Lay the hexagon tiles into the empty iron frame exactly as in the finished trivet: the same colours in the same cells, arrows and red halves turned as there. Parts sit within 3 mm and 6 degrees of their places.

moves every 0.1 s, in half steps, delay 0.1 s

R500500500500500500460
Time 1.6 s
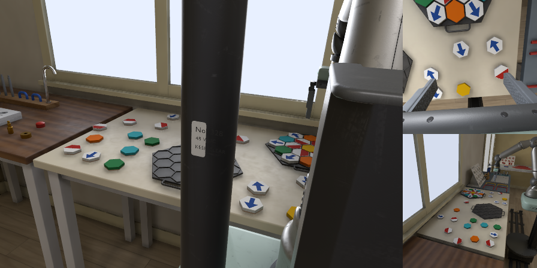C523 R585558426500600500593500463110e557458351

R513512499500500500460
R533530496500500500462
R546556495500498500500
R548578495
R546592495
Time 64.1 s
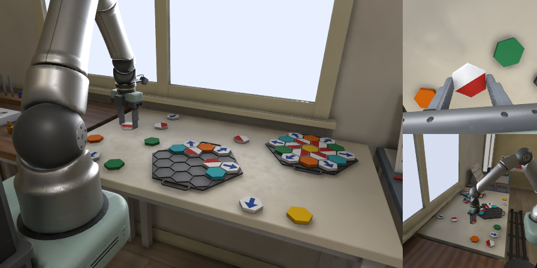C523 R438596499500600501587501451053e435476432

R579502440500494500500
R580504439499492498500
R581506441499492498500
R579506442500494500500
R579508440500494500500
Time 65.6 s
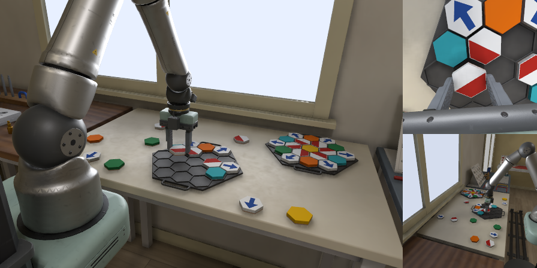C523 R485601464500600500593500464053e459469417

R500530500
R499516498500500500515
hold
R500502500
hold
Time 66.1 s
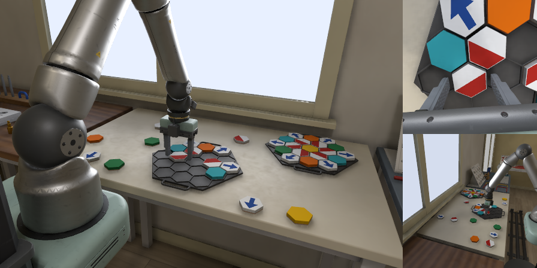C523 R485607464500600500593500464068e461472420

hold
hold
R501470506500492500500
R499444518500484500500
R493448549504484500500
R488466584506488499500
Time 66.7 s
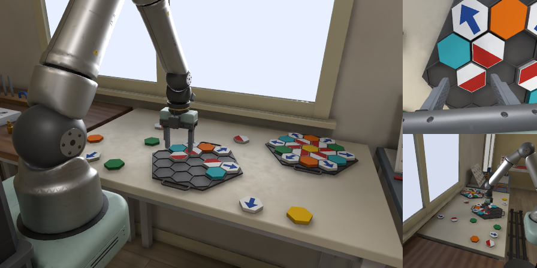C523 R484599467500600501596500471068e459470417

R485478602508492499500
R486486604510492498500
R486494604510490498500
R486498604510490498500
R484500605510492498500
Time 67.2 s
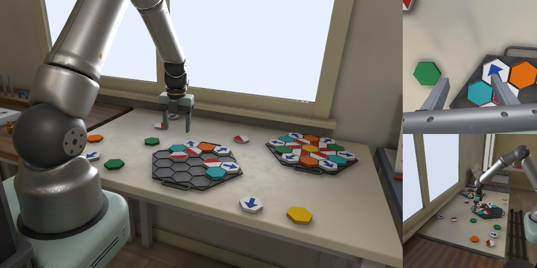C523 R481595495501600509598501480068e458474425

R486502604510492498500
R486504604510490498500
R487504606510490498500
R484506605510490498500
R486508604511492500500
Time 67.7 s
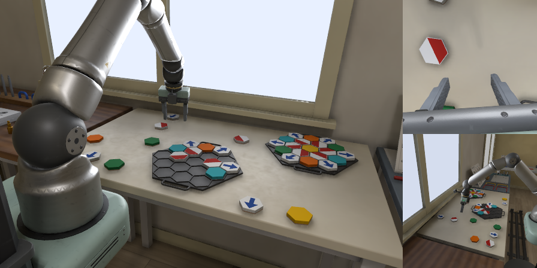C523 R477595524502598517599500489068e458486439

R485508602511492500500
R486510604511490500500
R486514604511490500500
R486516600511492500500
R486516584511492500500
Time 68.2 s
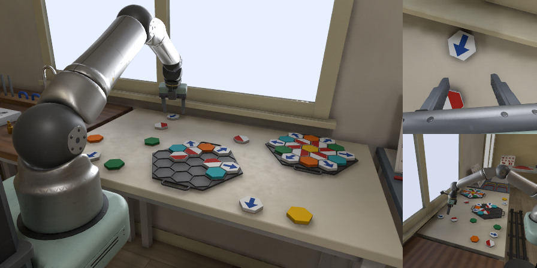C523 R473598552500597526600501497068e457506453

R491516565508494499500
R496510537
hold
hold
hold
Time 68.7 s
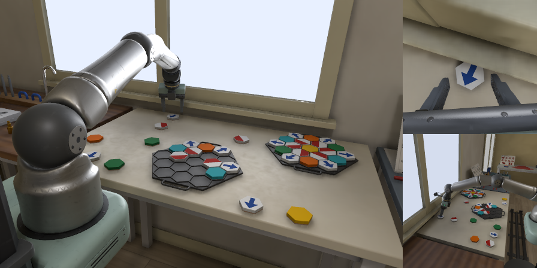C523 R471601564500595530600500501068e456523460

R501524508500498500500
R500544515
R499542513
R499520507
hold
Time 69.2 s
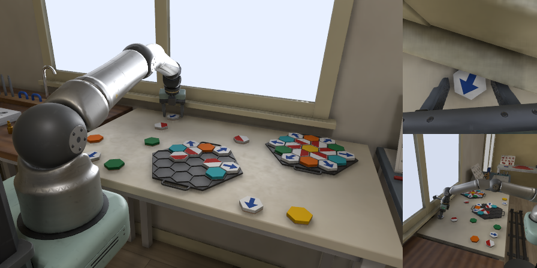C523 R471608566499595530600500502068e456531462

hold
R500498500500500500477
hold
hold
hold
